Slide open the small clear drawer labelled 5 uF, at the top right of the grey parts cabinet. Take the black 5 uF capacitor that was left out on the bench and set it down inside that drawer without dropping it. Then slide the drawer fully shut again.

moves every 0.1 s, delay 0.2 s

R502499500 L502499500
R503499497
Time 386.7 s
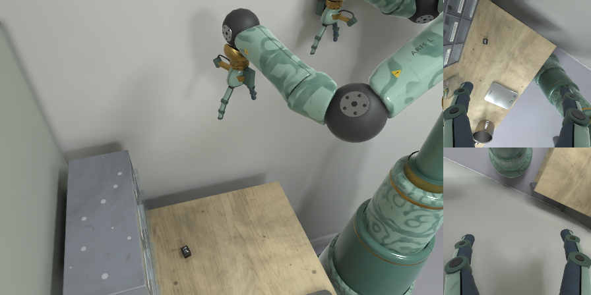C545 R564610450500600500427500432083t500451596i500549597e624588459 L508615393500600500573500568083t500550596i500451597e550581346

R504499492
R507499483e500499501
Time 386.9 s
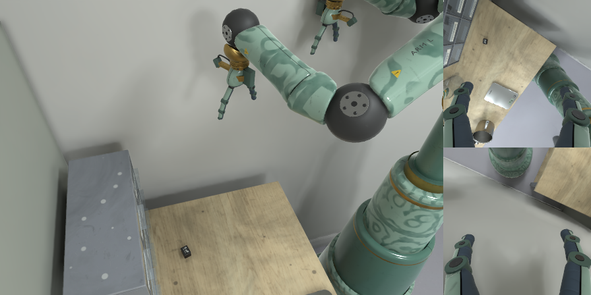C545 R565610450500600500427500432083t500451596i500549597e624588459 L508615393500600500573500568083t500550596i500451597e550581346

R509499473e500497503
R511499467e498497503
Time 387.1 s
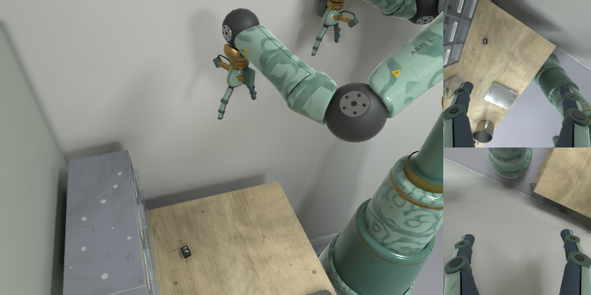C545 R565610447500600500427500432083t500450596i500549597e624588459 L508615393500600500573500568083t500550596i500451597e549581346

R512500466e497499499
R510500472e497501495
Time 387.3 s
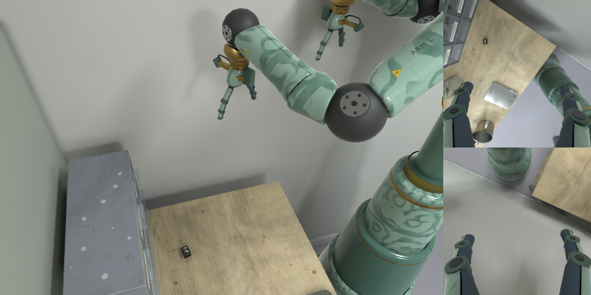C545 R567610441500600500427500432083t500450596i500549597e624588459 L508615393500600500573500568083t500550596i500451597e550581346

R507499481
R505499490
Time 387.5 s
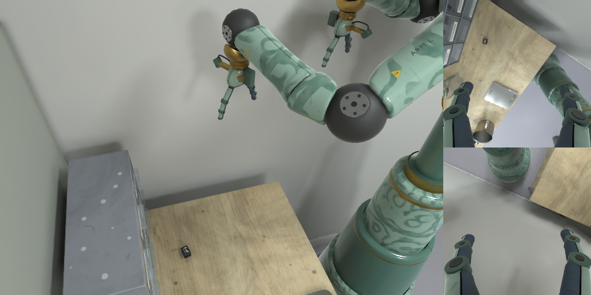C545 R569610434500600500427500432083t500450596i500549597e624588459 L508615393500600500573500568083t500550596i500451597e550581346

R503499496
hold
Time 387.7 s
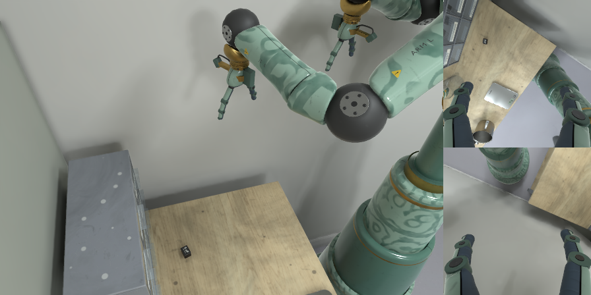C545 R570610431500600500427500432083t500450596i500549597e623588458 L508615393500600500573500568083t500550596i500451597e550581346

hold
hold
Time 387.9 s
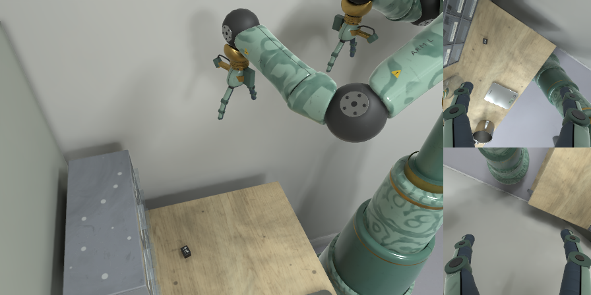C545 R570610430500600500427500432083t500450596i500549597e623589458 L508615393500600500573500568083t500550596i500451597e550581346

hold
R503499500
R504499500
R503499500
hold
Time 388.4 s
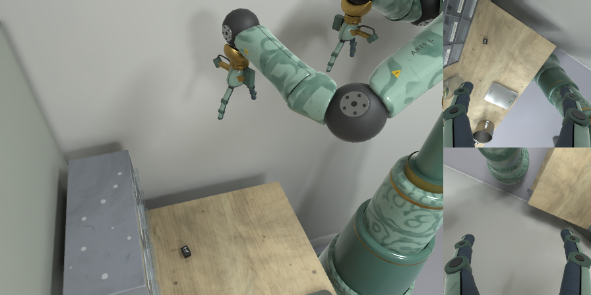C545 R570610430500600500427500432083t500450596i500549597e623589458 L508615393500600500573500568083t500550596i500451597e550581346

hold
hold
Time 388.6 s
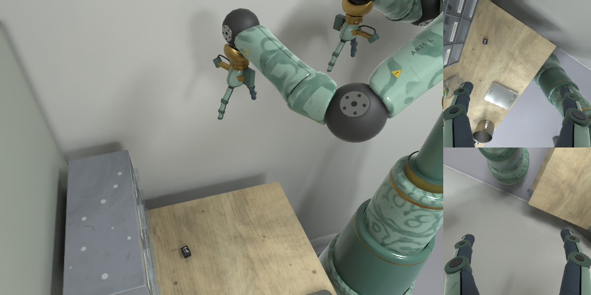C545 R571610430500600500427500432083t500450596i500549597e623589458 L508615393500600500573500568083t500550596i500451597e550581346

R502501500 L502501500
R502505500e499504501 L502504500e500507502
R502509500e498509501 L502508500e500512502
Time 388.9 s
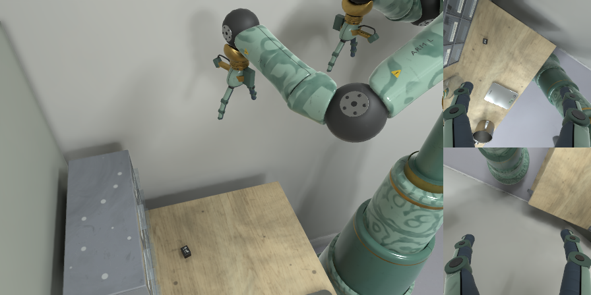C545 R571610430500600500427500432083t500450596i500549597e623589458 L508615393500600500573500568083t500550596i500451597e550581346

R502512500e498512501 L502512500e500516502
R502514500e498515501 L502515499e500518502
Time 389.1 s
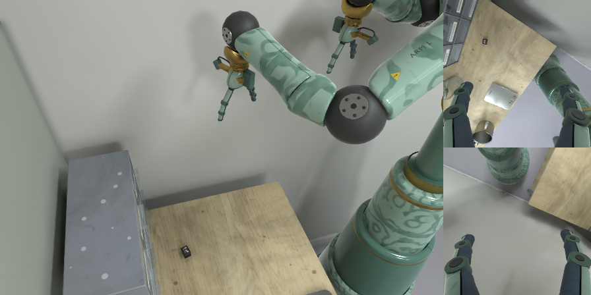C545 R571612430500600500427500432083t500450596i500549597e623590458 L508617393500600500573500568083t500550596i500451597e550582346

R502518500e499518501 L502518499e500521502
R502522500e499520501 L502521500e500523503
